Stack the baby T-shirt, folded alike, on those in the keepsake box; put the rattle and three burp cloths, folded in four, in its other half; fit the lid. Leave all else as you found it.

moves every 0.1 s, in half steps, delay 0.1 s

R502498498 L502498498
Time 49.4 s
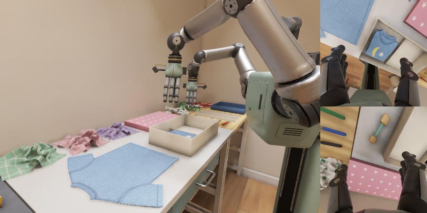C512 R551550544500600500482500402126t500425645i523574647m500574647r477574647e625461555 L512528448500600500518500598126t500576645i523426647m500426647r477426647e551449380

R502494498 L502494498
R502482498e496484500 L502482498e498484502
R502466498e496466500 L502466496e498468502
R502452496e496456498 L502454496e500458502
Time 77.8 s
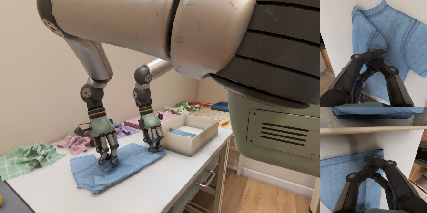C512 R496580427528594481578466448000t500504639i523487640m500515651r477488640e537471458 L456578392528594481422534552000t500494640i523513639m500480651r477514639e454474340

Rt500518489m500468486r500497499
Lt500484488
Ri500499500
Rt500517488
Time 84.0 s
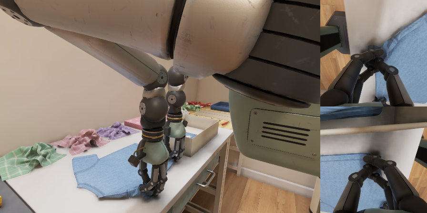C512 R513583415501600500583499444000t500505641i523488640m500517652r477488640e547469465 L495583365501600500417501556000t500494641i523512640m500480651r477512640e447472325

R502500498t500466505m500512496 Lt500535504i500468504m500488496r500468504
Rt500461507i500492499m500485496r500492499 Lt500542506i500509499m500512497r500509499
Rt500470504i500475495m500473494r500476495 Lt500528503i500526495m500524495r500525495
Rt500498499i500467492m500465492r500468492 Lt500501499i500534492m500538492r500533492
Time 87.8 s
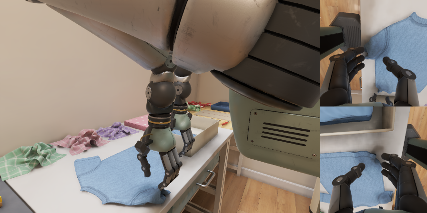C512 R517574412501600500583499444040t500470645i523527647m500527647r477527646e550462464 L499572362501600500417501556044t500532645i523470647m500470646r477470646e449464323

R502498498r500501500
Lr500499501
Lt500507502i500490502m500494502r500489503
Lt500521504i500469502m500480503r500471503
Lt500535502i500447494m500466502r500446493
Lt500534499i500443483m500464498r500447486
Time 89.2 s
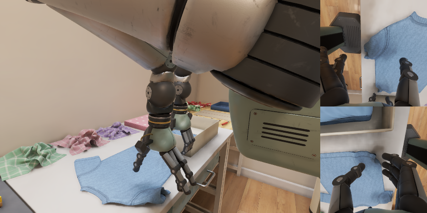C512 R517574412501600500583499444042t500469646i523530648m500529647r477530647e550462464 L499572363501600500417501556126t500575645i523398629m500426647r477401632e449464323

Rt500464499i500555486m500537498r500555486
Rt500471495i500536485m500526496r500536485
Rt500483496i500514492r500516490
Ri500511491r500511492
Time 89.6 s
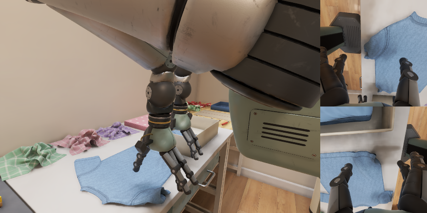C512 R517574412501600500583499444119t500433648i523591638m500570648r477591638e550462464 L499572363501600500417501556126t500575645i523398629m500426647r477397629e449464323

Rt500496499r500508494
Rt500501499m500498500r500505496 Lt500499500m500501500
Rt500505500i500504496m500494500 Lt500496500m500505500
Rt500508500m500491500 Lt500492500m500508500
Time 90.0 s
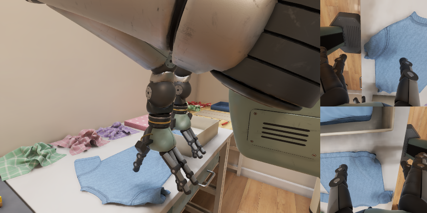C512 R517574412501600500583499444126t500425645i523598633m500573646r477602630e550462464 L499572363501600500417501556126t500575645i523398629m500427647r477397629e449464323

Rt500510500m500490500 Lt500490500m500510500
Rt500510500m500490500 Lt500490499m500510499
Rt500508500m500490500 Lt500492499m500510499
Rt500507499m500490500 Lt500494500m500510500
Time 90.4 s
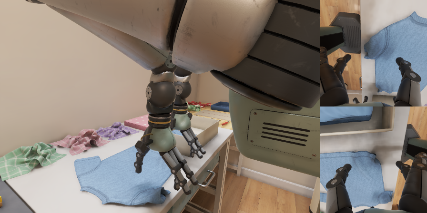C512 R517574412501600500583499444107t500436646i523598633m500561647r477603629e550462464 L499572363501600500417501556108t500564646i523398629m500439647r477397629e449464323

Rt500506499m500489500 Lt500494500m500510500
Rt500506499m500489500 Lt500493499m500511500
Rt500507500m500489500 Lt500492499m500512500
Rt500508500m500489500 Lt500492499m500512500
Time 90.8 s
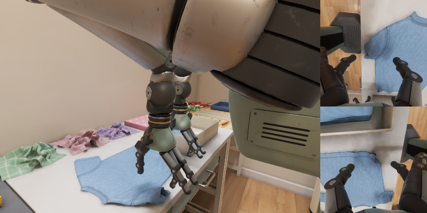C512 R517574412501600500583499444087t500444645i523598633m500548647r477603629e550462464 L499572363501600500417501556088t500557645i523398629m500451646r477397629e449464323

Rt500509500m500488500 Lt500492500m500512500
Rt500509500m500488500 Lt500491500m500511500
Rt500509500m500488500 Lt500491500m500511500
Rt500509500m500488500 Lt500491500m500512500
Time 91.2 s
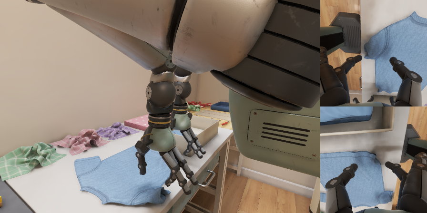C512 R517574412501600500583499444064t500452645i523598633m500534647r477603629e550462464 L499572363501600500417501556065t500548645i523398629m500465647r477397629e449464323

Rt500509500m500489500 Lt500491500m500505500
Rt500510500m500495500 Lt500490500m500505500
Rt500511500m500496500 Lt500489500
Rt500512500 Lt500488500
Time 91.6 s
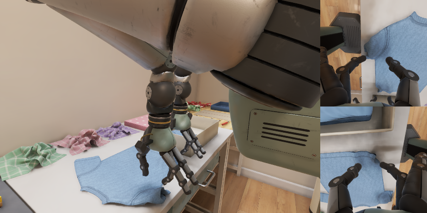C512 R517574412501600500583499444042t500462645i523598633m500522647r477603629e550462464 L499572363501600500417501556046t500538645i523398629m500475647r477397629e449464323

Rt500512500 Lt500497500i500500501m500505499
Rt500503499m500494498 Lt500489497i500502502m500519494r500502502
Rt500511496i500502498m500481493r500497502 Lt500498500i500500501m500499500r500500499
Rt500503500i500505496m500501500r500500499 Lt500498500m500496501
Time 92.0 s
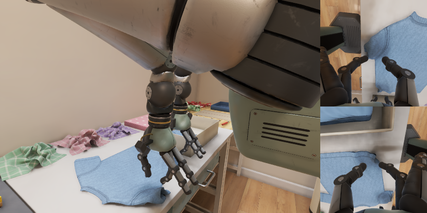C512 R517574412501600500583499444028t500474645i523598633m500519646r477603629e550462464 L499572363501600500417501556028t500528645i523398629m500483645r477398630e449464323

R502500498t500503499i500505496m500500501r500500499 L500500496t500499501m500490503r500498498
Rt500500501m500510503r500502498 Lr500498498
R502500500r500501500 L500500496
L501500494
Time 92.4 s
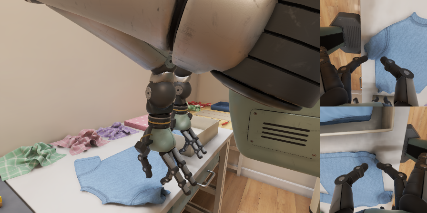C512 R517574412501600500583499444020t500478644i523601630m500515646r477602629e550462464 L499573362501600500417501556030t500526645i523397629m500478647r477400632e449464323

R502500500 L501502494
R504500498
L500500496r500497498
R502500500 L500500496
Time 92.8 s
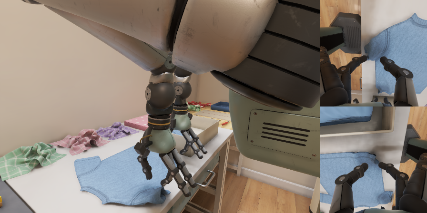C512 R517574412501600500583499444024t500478644i523602629m500519646r477602629e551463464 L499573362501600500417501556030t500525645i523397629m500477647r477401633e448465322

R502500500r500500499 L501502494r500496496
hold
Rr500501499 L500500496r500498498
R504500500 L500500496
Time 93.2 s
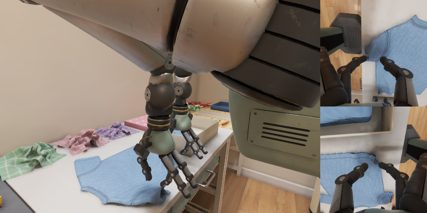C512 R518574413501600500583499444024t500478644i523602629m500519646r477600631e551463465 L498574361501600500417501556030t500525645i523397629m500477647r477398630e448465322

Rr500503498 L500502496
Rr500503497 L500502496
R502500498r500502498 L500500496
R502500500 L501500494
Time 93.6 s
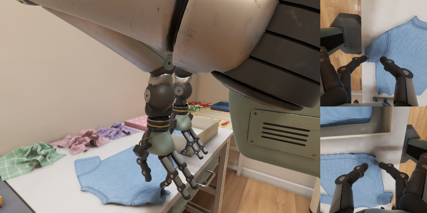C512 R518575413501600500583499444024t500478644i523602629m500519646r477602630e551463465 L498574360501600500417501556030t500525645i523397629m500477647r477397629e448465321

hold
R502500500 L500500496
L500502496
R504500498 L501502494
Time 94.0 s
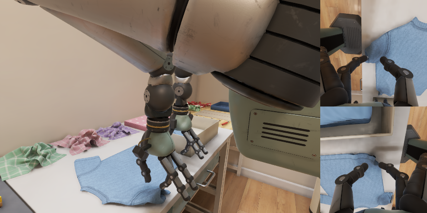C512 R518575413501600500583499444024t500478644i523602629m500519646r477603629e551463465 L498574359501600500417501556030t500525645i523397629m500477647r477397629e447466321

hold
L500500496
R502500500 L500500496
L501502494
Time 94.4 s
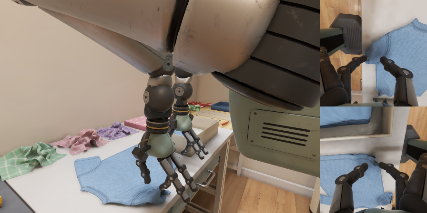C512 R518575413501600500583499444024t500478644i523602629m500519646r477603629e551463465 L498575359501600500417501556030t500525645i523397629m500477647r477397629e447466320

R504500500
L500500496
L500500496
hold
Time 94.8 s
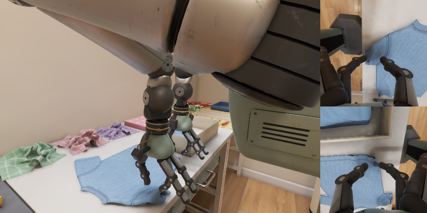C512 R519575413501600500583499444024t500478644i523602629m500519646r477603629e552463465 L498575358501600500417501556030t500525645i523397629m500477647r477397629e447466320

R502500500 L502500496
hold
L500500498
hold
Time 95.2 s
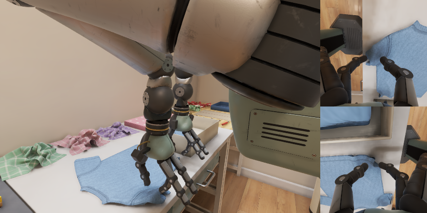C512 R519576414501600500583499444024t500478644i523602629m500519646r477603629e552464466 L498575358501600500417501556030t500525645i523397629m500477647r477397629e447467320

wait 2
R500502498 L502502500
R500506496 L504506498
R502510496 L504510498
R502514496 L504514498
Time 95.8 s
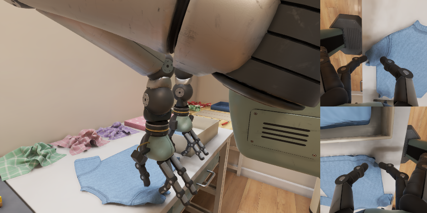C512 R519576413501600500583499444024t500478644i523602629m500519646r477603629e551464465 L498576358501600500417501556030t500525645i523397629m500477647r477397629e447467320

R500518496 L504518498
R500518496 L506520499
R500518496 L506520499
R500516496e490506497 L504516498
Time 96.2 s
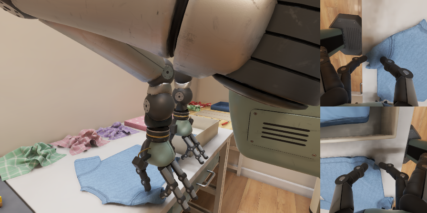C512 R519580413501600500583499444024t500478644i523602629m500519646r477603629e549467465 L498580357501600500417501556030t500525645i523397629m500477647r477397629e446471322

R500510498 L502512498
R500506498 L502508498
hold
hold
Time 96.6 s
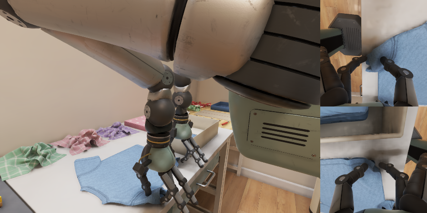C512 R519583412501600500583499444024t500478644i523602629m500519646r477603629e548468465 L499583357501600500417501556030t500525645i523397629m500477647r477397629e446474323

hold
Rt500499500 Lm500501500
Rt500503500m500497500 Lt500496500m500505500
Rm500496500
Rt500504500m500496500 Lt500495500m500505500
Rt500504500m500496500 Lt500495500m500505500
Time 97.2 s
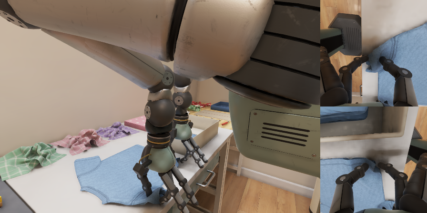C512 R519583412501600500583499444019t500480644i523602629m500517646r477603629e548468465 L499583357501600500417501556024t500522645i523397629m500481647r477397629e446474324

Rm500496500 Lm500505500
Rt500504500m500496500 Lt500495500m500505500
Rm500496500 Lt500495500m500506500
Rt500504500m500496500 Lm500506500
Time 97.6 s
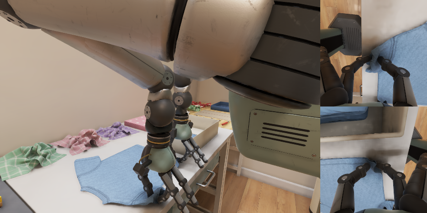C512 R519583412501600500583499444011t500484644i523602629m500512646r477603629e548468465 L499583357501600500417501556013t500517645i523397629m500487647r477397629e446474323

Rm500496500 Lt500495500m500506500
Rt500504500m500495500 Lt500495500m500506499
Rm500495500 Lt500495500m500506499
Rt500504500m500495500 Lt500495500m500506500
